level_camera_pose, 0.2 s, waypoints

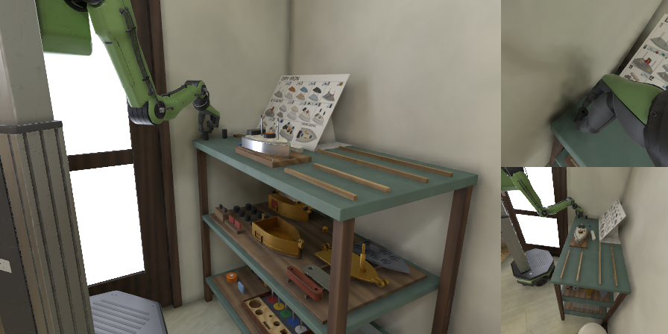R -190 211 1384, -18 96 22, 62 -6 78, 18, tips 15 24 125, 15 69 125, 7 44 74, -10 40 66. Base. Camera 1050, 0 26 97, 100 1 0
R453553596482596522562494578018t500500500i500500500m500500500r500500500 B500500500

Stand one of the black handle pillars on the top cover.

R452553596482596520561495579008t500508500i500494500m499500500r500501499
